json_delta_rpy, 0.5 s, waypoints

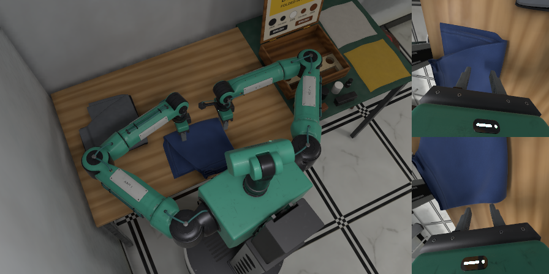R 418 -154 90, -16 5 -99, 96 -24 -17, 44. L 471 28 92, -17 3 -98, 95 -24 -17, 45. Base. Camera -127 347 1559, 33 -25 -91, -55 -83 3

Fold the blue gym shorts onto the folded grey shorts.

{"right": {"position": {"x": -0.2, "y": 0.1, "z": 0.7}, "rotation": {"roll": 0.0, "pitch": 0.1, "yaw": 0.0}}, "left": {"position": {"x": -0.8, "y": 0.5, "z": 0.5}, "rotation": {"roll": 0.0, "pitch": -0.1, "yaw": 0.0}}, "base": {"forward": 53.5, "left": -21.1, "turn_left": 5.5}}
